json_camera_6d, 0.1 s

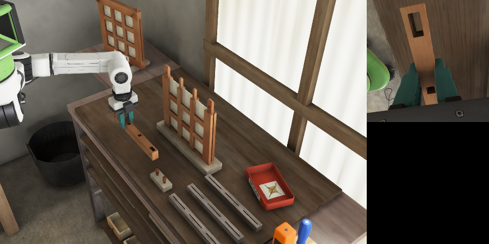R -214 3 1591, 1 77 64, 82 -38 44, 24. Base. Camera 1980, 0 -77 -64
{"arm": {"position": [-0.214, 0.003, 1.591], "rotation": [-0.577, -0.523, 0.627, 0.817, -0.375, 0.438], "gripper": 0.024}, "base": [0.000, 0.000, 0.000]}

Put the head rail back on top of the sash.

{"arm": {"position": [-0.189, -0.036, 1.558], "rotation": [-0.577, -0.522, 0.628, 0.817, -0.373, 0.440], "gripper": 0.000}, "base": [0.000, 0.000, 0.000]}
